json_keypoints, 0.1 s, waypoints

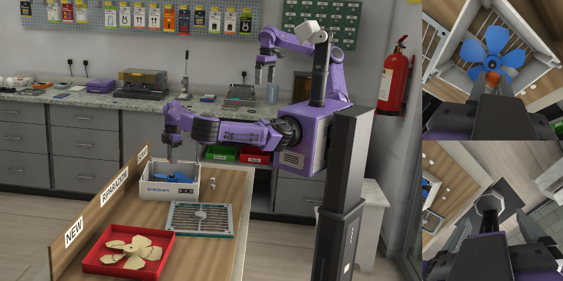R 407 -119 450, 0 0 -100, 0 -100 0, 94. L 506 377 151, 0 0 -100, 93 -36 0, 28. Base. Camera -708 1564 787, 62 -73 -31, -75 -66 5
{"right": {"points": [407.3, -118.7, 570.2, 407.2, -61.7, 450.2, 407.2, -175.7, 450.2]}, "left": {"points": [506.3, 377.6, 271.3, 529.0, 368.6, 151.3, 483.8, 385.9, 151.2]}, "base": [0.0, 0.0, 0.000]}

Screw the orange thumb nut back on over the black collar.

{"right": {"points": [406.8, -119.0, 570.6, 407.0, -62.0, 450.6, 406.9, -176.0, 450.6]}, "left": {"points": [507.0, 379.2, 260.5, 515.8, 375.6, 140.4, 497.2, 382.7, 140.5]}}
